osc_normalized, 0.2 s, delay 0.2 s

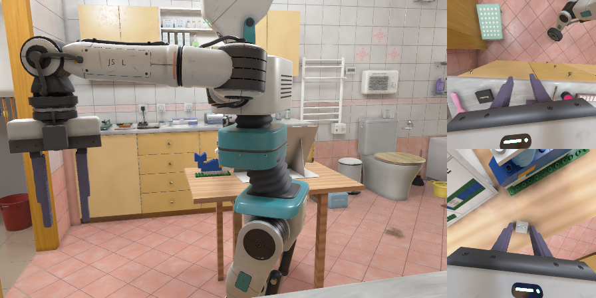R 395 -654 20, 0 0 -100, 100 -7 0, 46. L 168 661 261, 0 0 -100, -71 -70 0, 46. Base. Camera -279 1032 475, 38 -90 -19, -92 -38 -1

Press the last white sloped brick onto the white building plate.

[-0.003, -0.001, -0.002, 0.000, 0.000, 0.000, 0.68, 0.000, 0.000, 0.000, 0.000, 0.000, 0.000, 0.28, 0.000, 0.000, 0.000]
